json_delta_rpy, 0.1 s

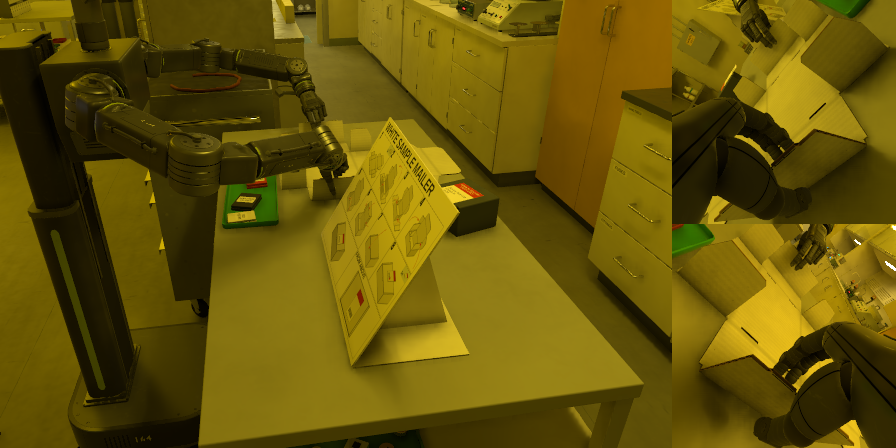R 574 -149 48, 21 18 -96, 14 97 22, 38, tips 12 13 105, 20 63 105, 5 65 105, -8 34 56, -17 33 50. L 578 260 47, 20 -19 -96, -11 97 -22, 33, tips 13 -18 105, 20 -62 106, 5 -64 105, -8 -34 55, -18 -33 50. Base. Camera 404 -1365 621, 12 86 -49, 99 -15 -2

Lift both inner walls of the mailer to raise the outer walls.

{"right": {"grip": 0.27, "thumb": {"thumb_x": -0.1, "thumb_y": 3.0, "thumb_z": 0.1}, "index": {"index_x": 0.0, "index_y": 2.9, "index_z": 0.0}, "middle": {"middle_x": 0.0, "middle_y": -2.5, "middle_z": 0.1}}, "left": {"grip": 0.27, "thumb": {"thumb_x": 0.3, "thumb_y": 3.1, "thumb_z": 0.1}, "index": {"index_x": 0.0, "index_y": -1.9, "index_z": 0.1}, "middle": {"middle_x": -0.8, "middle_y": -1.4, "middle_z": 0.2}}}
